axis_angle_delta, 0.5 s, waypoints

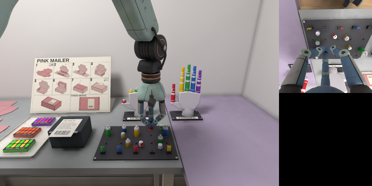R 433 -49 98, 1 0 -100, 3 100 0, 2, tips 0 -9 146, 8 4 147, -8 4 147. Base. Camera -16 -276 400, 80 48 -36, 51 -86 -3

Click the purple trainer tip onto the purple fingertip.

position: 12.1 7.3 10.6; rotation: 0.97 -0.25 0.03 0.1; gripper: 0.0; thumb: 0.0 0.5 -0.2; index: -0.7 -0.3 -0.4; middle: 0.9 -0.5 -0.5
base: 0.0 0.0 0.0
